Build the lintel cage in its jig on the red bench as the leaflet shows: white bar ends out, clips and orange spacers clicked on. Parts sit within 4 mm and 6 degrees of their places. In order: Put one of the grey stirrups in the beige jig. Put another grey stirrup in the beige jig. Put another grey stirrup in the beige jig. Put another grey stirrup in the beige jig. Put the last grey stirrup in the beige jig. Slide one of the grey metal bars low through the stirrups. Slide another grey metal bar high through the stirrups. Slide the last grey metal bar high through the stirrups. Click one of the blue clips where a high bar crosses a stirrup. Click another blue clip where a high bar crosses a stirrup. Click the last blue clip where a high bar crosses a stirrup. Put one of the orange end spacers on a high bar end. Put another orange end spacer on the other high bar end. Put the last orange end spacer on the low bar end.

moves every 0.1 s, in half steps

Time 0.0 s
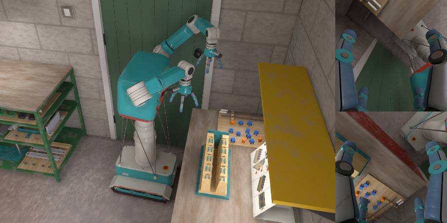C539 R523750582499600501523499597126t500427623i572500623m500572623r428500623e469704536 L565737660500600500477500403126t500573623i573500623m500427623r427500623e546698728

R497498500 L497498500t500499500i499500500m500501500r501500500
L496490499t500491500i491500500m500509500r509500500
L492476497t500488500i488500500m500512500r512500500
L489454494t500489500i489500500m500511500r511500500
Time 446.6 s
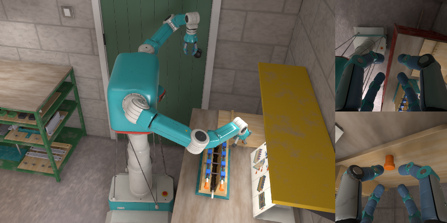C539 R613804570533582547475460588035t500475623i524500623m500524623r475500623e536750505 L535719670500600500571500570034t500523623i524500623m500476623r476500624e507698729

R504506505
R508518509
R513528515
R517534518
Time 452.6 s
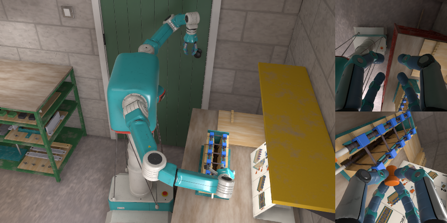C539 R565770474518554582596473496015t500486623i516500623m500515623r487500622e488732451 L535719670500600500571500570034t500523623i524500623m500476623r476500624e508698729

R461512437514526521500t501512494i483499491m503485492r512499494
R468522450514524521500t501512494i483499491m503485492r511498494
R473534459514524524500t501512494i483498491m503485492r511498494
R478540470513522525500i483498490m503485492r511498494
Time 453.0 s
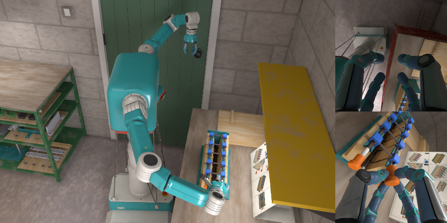C539 R559776464525548584597492476015t500486623i516500623m500515623r487500622e483733450 L535719670500600500571500570034t500523623i524500623m500476623r476500624e508698729

R483548479512520527500t501513493i482498490m503485492r512498494
R487552487511520529500t501513493i482498490m503485492r512498494
R489558494511520529500t501513493i482498490m503484491r513498493
R492562497511520529500t501513493i481498490m503484491r513498493
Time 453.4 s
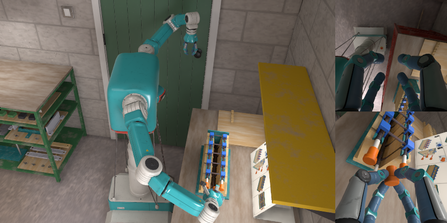C539 R557788461528547584591515461015t500486623i516500623m500514623r487500622e483738451 L535719670500600500571500570034t500523623i524500623m500476623r476500624e508698729

R494562498511518529500t501514492i481498489m503483491r514498493e517530511
R493562499511518529500t501514492i481498489m503483491r514498493e525516510
R494564501510516526500t501514492i480498488m503483490r514498492e535514514
R496564505507514521500t501514492i480498488m503482490r515498492e535522514
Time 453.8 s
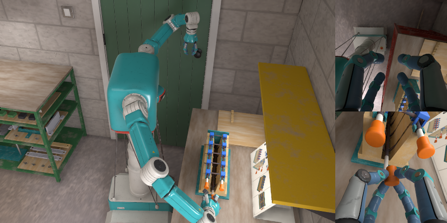C539 R556803461529545584580537452015t500486623i516500623m500514623r487500622e488743453 L535719670500600500571500570034t500523623i524500623m500476623r476500624e507698729

R498550506503508512500t501515492i479498488m503482490r515498492e525524514
R498532506t501515492i479498488m504482490r515498492
R499514504i478498487m504481489r516498491
Rt501515491i478498487m504481489r516498491
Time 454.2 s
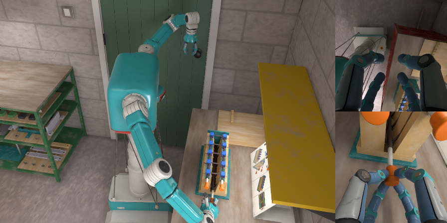C539 R556809462530546584577540451015t500486623i516500623m500514623r487500622e492747456 L535719670500600500571500570034t500523623i524500623m500476623r476500624e507698729

R499498502500500500500t501515491i478498486m504480489r516498491
Rt501516491i477498486m504480489r517498491
R498498499t501516491i477498486m504480488r517498491
R498504499503500500500t501516491i477498486m504480488r517498491
R499510504508500499500t501516491i477498486m504480488r517498491
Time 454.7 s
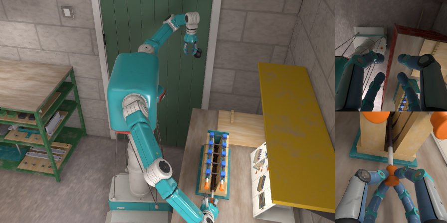C539 R556810462530545584577541451015t500486623i516500622m500514623r487500622e492749456 L535719670500600500571500570034t500523623i524500623m500476623r476500624e508698729

R499506507t501516491i477498486m504480488r517498491
R500500510t501516491i477498487m504480489r517498491
R500498513t501516491i477498487m504480489r516498491
R500498513t501516491i477498486m504480488r516498491
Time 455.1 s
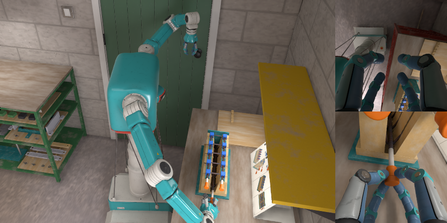C539 R556811464530542586577542452015t500486623i516500623m500514623r487500622e493750457 L535719670500600500571500570034t500523623i524500623m500476623r476500624e508698729

R501498511t501516491i477498486m504480489r516498491
R500496510t501516491i477498486m504480489r516498491
Rt501516491i477498486m504480489r516498491
Rt501516491i477498485m504480488r516498491
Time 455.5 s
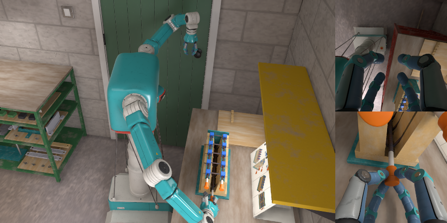C539 R556811466530543585577542452015t500486623i516500623m500514623r487500622e491749456 L535719670500600500571500570034t500523623i524500623m500476623r476500624e508698729

R500498500t501516491i476498485m504480488r516498491
Rt501516491i477498486m504480489r516498491
Rt501518489i474498482m504477486r519498489
R499496507t501522486i469498478m504473482r523498485
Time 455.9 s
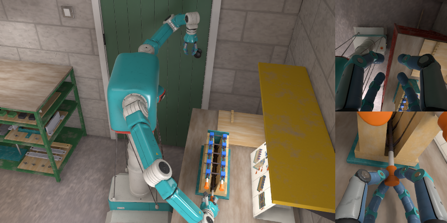C539 R556811466530543585577542452015t500486623i516500623m500514623r487500622e492749456 L535719670500600500571500570034t500523623i524500623m500476623r476500624e508698729

R501496516t501522485i469498477m504472481r524498484
R502498520t501522485i469498476m504472481r524498484
R504500521t501521486i469498477m504473481r523498485
R504500521t501521486i470498478m504473481r523498485
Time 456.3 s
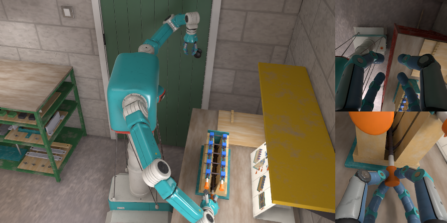C539 R557811469530543585577541452014t500487622i516500622m500514622r488500622e490748455 L535719670500600500571500570034t500523623i524500623m500476623r476500624e508698729

R504502524t501521486i470498478m504473481r523498485
R504502524t501521486i470498478m504473481r523498485
Rt500521487i471500481m500471480r527500481
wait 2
R502498514
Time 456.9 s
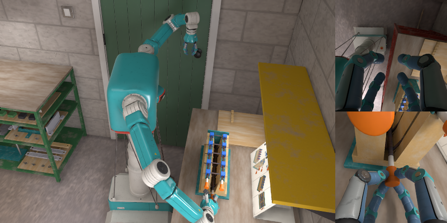C539 R557811469531543585577541451013t500487622i516500622m500514622r488500621e490747455 L535719670500600500571500570034t500523623i524500623m500476623r476500624e508698729

R499496504
R498496496
R497496490
Rt500516491i477500487m500479487r519500488
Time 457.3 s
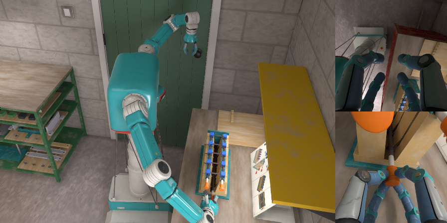C539 R557811468530542585577542452014t500486622i516500622m500514622r488500621e491748456 L535719670500600500571500570034t500523623i524500623m500476623r476500624e508698729

Rt500515492i478500488m500479488r518500489
hold
Rt500516491i478500487
hold
R501498506
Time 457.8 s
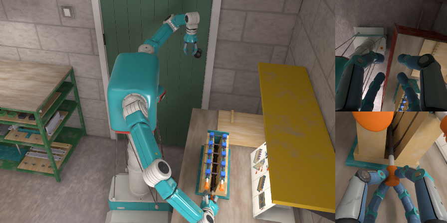C539 R557811468530543585577542452014t500486623i516500623m500514622r488500622e491748456 L535719670500600500571500570034t500523623i524500623m500476623r476500624e508698729

R501498511
R500498510
Rt500512494i483500491m500484491r514500492
Rt500504498i494500498m500494498r505500498
Rt500499500i501500500m500501500r499500500
Rt500498500i502500500m500502500r498500500
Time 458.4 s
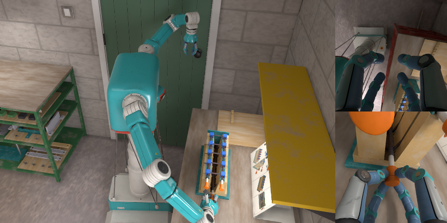C539 R557811469530543585577542452017t500485623i517500623m500515623r486500622e490748455 L535719670500600500571500570034t500523623i524500623m500476623r476500624e508698729

Rt500497500i503500500m500503500r497500500
Rt500496500i504500500m500503500r497500500
Rt500491500i508500500m500508500r491500500
Rt500493500i505500500r492500501
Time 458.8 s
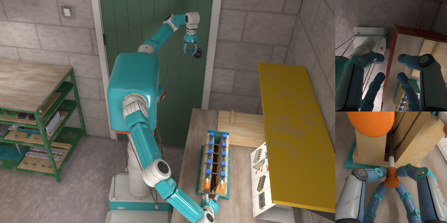C539 R557811469530543585577542452026t500480623i522500623m500519623r482500622e490748455 L535719670500600500571500570034t500523623i524500623m500476623r476500624e508698729

hold
hold
R497496498r498500500
R494492485
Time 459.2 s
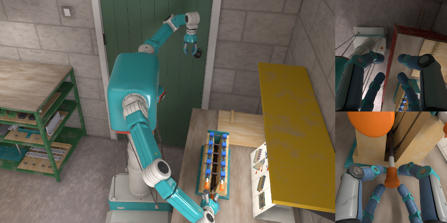C539 R557811469530543585577542452036t500475623i525500623m500525623r476500623e490748455 L535719670500600500571500570034t500523623i524500623m500476623r476500624e508698729

R490488470r499500500
R485480463
R478472463
R465464467
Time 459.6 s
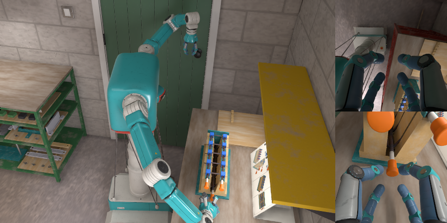C539 R554807462530543585577542452036t500475623i525500623m500525623r476500623e490747455 L535719670500600500571500570034t500523623i524500623m500476623r476500624e508698729

R452458473
R449456478
R452458480
R465468486
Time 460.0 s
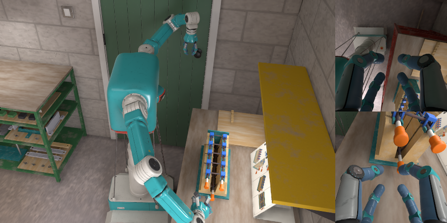C539 R543798457530543585577541452036t500475623i525500623m500525623r476500623e481737450 L535719670500600500571500570034t500523623i524500623m500476623r476500624e508698729

R478480493
R490490497
hold
hold
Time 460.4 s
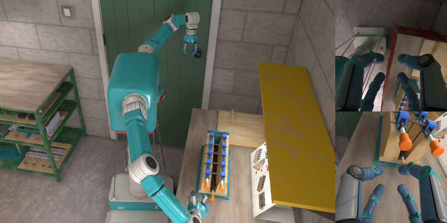C539 R541796456530543585577541452036t500475623i525500623m500525623r476500623e478734449 L535719670500600500571500570034t500523623i524500623m500476623r476500624e508698729

R504494511
R510490523
R512488530500502500500
R514490531
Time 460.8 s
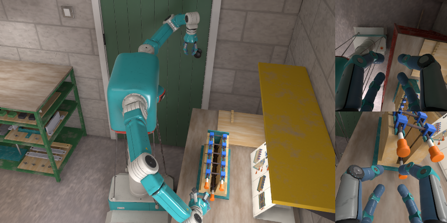C539 R543795460530543585577542452036t500475623i525500623m500525623r476500623e478732449 L535719670500600500571500570034t500523623i524500623m500476623r476500624e508698729

R509494527
R506496525
R502496520
R502496517
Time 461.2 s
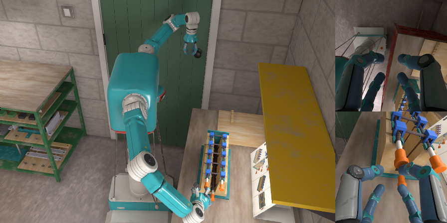C539 R544794465530543585577542452036t500475623i524500623m500525623r476500623e477730448 L535719670500600500571500570034t500523623i524500623m500476623r476500624e508698729

hold
Ri502500502
Ri503500502
Ri504500503
Ri505500503
R497500498500498500500i506500503
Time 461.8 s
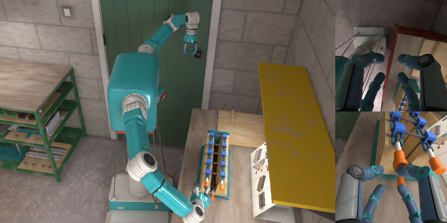C539 R545794466531543585577542451036t500475623i522500622m500525623r476500623e477729448 L535719670500600500571500570034t500523623i524500623m500476623r476500624e508698729

R496500489
R490492477i506500502
R483482467i501500500
R478476460i498500499
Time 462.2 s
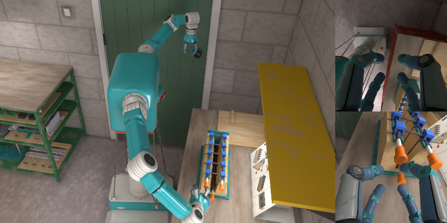C539 R543792461530542585577542452036t500475623i528500625m500525623r476500623e477729448 L535719670500600500571500570034t500523623i524500623m500476623r476500624e508698729

R476474459
R480478470i498500499
R486484482
R493492492
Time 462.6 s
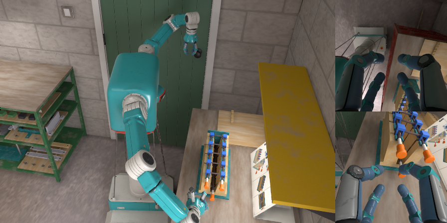C539 R539788454530543585577541452036t500475623i525500623m500525623r476500623e475728448 L535719670500600500571500570034t500523623i524500623m500476623r476500624e508698729

hold
R500498500
hold
hold
